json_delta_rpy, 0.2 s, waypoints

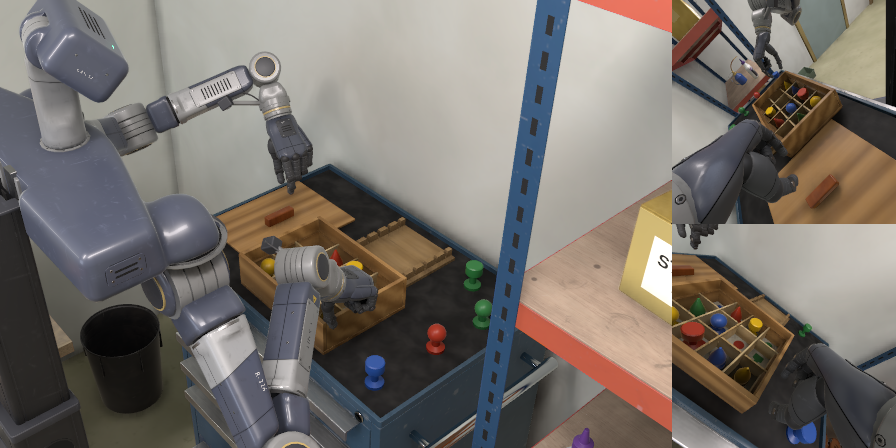R 381 -208 98, 7 10 -99, 99 10 8, 24, tips 15 19 124, 15 74 125, 7 44 74, -10 40 66, -22 39 60. L 532 153 128, 0 -3 -100, 22 97 -3, 18, tips 15 -24 124, 15 -70 125, 6 -43 74, -10 -40 66, -22 -39 59. Base. Camera -350 -1043 1090, 53 62 -58, 76 -65 0

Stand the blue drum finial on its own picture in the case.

{"right": {"position": {"x": -4.2, "y": -50.3, "z": -6.1}, "rotation": {"roll": 0.1, "pitch": -0.2, "yaw": -9.3}, "thumb": {"thumb_x": 0.1, "thumb_y": -0.1, "thumb_z": 0.0}, "index": {"index_x": 0.0, "index_y": -0.4, "index_z": 0.1}, "middle": {"middle_x": 0.0, "middle_y": -0.2, "middle_z": -0.4}, "ring": {"ring_x": 0.0, "ring_y": -0.1, "ring_z": -0.6}, "little": {"little_x": 0.6, "little_y": 0.3, "little_z": -0.1}}, "left": {"position": {"x": 0.1, "y": 0.0, "z": 0.2}, "thumb": {"thumb_x": 0.0, "thumb_y": -0.2, "thumb_z": 0.0}, "index": {"index_x": -0.4, "index_y": 0.4, "index_z": 0.5}, "middle": {"middle_x": -0.1, "middle_y": -0.1, "middle_z": -0.4}, "ring": {"ring_x": 0.0, "ring_y": 0.0, "ring_z": 0.1}, "little": {"little_x": 0.4, "little_y": 0.0, "little_z": -0.6}}, "base": {"forward": -0.1, "left": 0.2, "turn_left": 0.0}}
